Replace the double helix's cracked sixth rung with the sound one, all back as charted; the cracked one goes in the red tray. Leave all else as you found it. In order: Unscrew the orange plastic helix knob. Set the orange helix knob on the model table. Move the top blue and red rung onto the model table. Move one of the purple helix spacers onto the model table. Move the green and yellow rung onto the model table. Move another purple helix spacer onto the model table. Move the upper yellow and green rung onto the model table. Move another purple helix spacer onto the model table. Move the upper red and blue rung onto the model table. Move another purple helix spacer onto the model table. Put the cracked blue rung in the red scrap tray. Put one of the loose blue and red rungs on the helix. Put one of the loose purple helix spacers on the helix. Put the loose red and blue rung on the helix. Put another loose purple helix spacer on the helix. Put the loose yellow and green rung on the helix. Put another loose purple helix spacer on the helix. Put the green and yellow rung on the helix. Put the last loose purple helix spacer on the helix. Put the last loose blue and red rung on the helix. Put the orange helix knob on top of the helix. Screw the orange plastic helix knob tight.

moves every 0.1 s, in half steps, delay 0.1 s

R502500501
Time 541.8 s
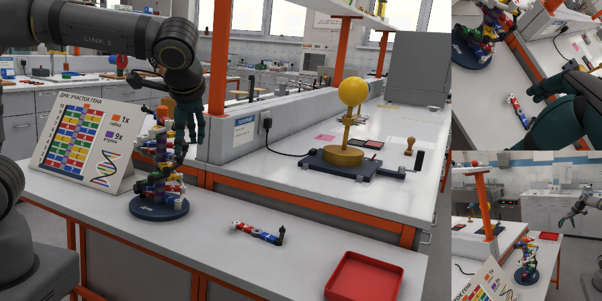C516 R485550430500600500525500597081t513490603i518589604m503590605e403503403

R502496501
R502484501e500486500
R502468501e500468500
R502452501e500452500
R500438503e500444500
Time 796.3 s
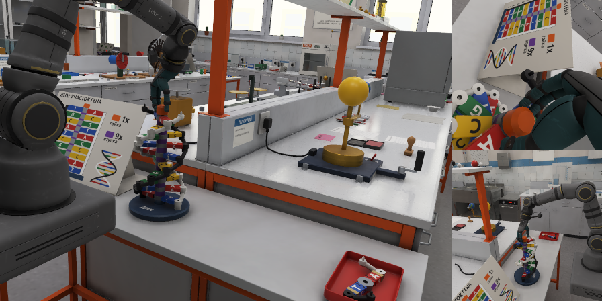C516 R459547510513598486433519572039t513514605i517565605m503565605e428477436

R502498496500336504500
R502500496499342502500t500505500i500496500m500496500
R504500495499358502500t500506500i500495500m500495500
R503500497499384502500i500495500
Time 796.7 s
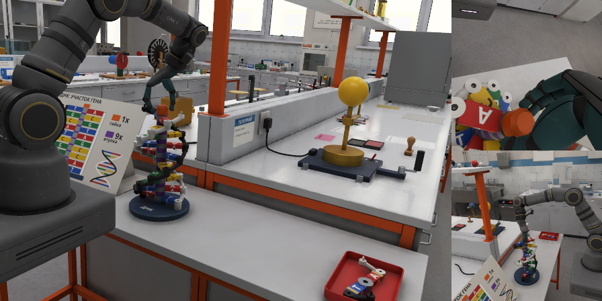C516 R460547510518598501402518495036t513515605i517563605m503564605e438484446

R501498498499424502500t499505500i500495500m500495500
Rt499505500i500495500m500495500
R500500500t499500500i500494500m500495500
Rt499502500i500498500m501500500
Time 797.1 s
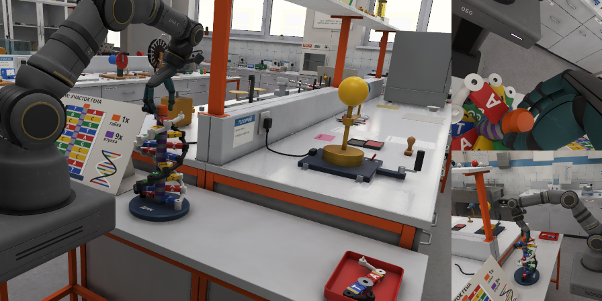C516 R460547510515598508412517455027t513519605i517559606m503558605e440488451

R502500501500498500500t500509498i500495499m501499499
Rt501516496i500492498m501497499
Rt501519494i500489496m500495498
Rt501518495
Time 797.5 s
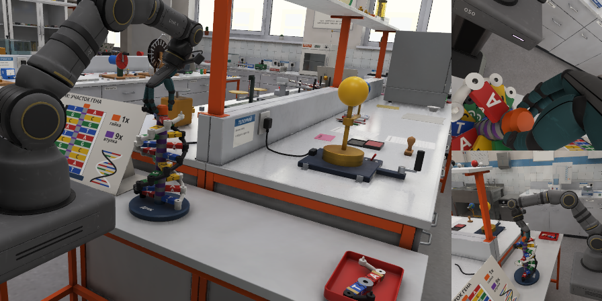C516 R460547510515598508413517454026t513520605i518558606m504558605e440488451

Rt501518495i499488496m500494498
hold
Ri499488497
hold
R501498498500510500500
R500498500500542500500
R500498500500578500500
R499498502500616500500
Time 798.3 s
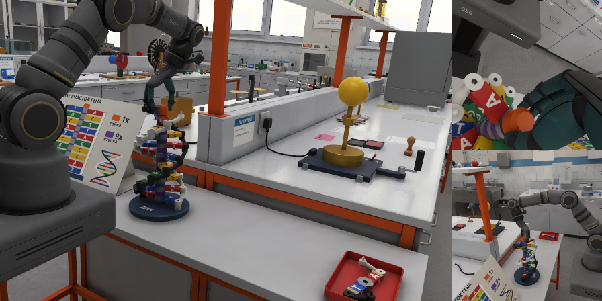C516 R460547510516599507410517459025t513520605i518558605m503558605e440488451

R498498504500640500500
R500500504500654500500
R500498504500660500500
R503498503500662500500
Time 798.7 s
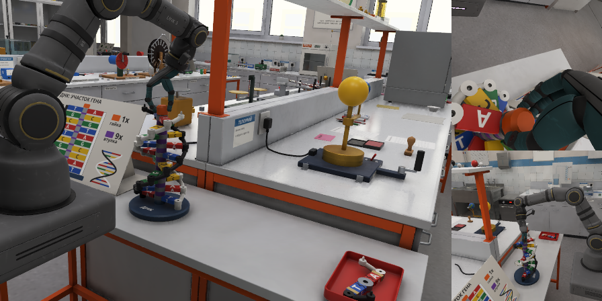C516 R459547510517598496405518524025t513520605i518558605m503558605e437482444

R503498503500664500500
R505500502502664501500
R505500502502662501500
R506500501503654499500
